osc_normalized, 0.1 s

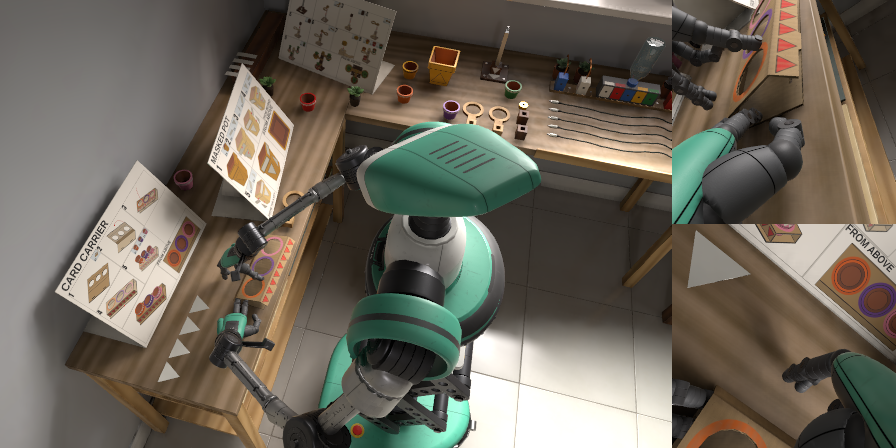R 478 -76 799, -24 0 -97, 97 -5 -24, 96, tips 11 -7 123, 24 106 124, 6 106 126, -10 36 98, -21 39 60. L 436 76 743, 3 -3 -100, -30 95 -4, 47, tips 52 -87 76, 25 -142 98, 2 -155 100, -10 -38 59, -21 -38 55. Base. Camera 45 567 2153, 13 -54 -83, -97 -23 0

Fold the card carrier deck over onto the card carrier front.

[-0.026, 0.017, 0.001, 0.000, 0.000, 0.000, -0.98, 0.000, 0.000, 0.000, 0.000, 0.000, 0.000, 0.000, 0.000, 0.000, 0.000, 0.002, 0.011, 0.000, 0.000, 0.000, 0.000, 0.000, 0.000, 0.000, 0.000, 0.000, 0.32, 0.000, 0.000, 0.000, 0.009, -0.004, -0.004, 0.012, 0.000, 0.000, 0.000, 0.000, 0.000, 0.000, 0.000, 0.000, 0.000, 0.000, 0.000]
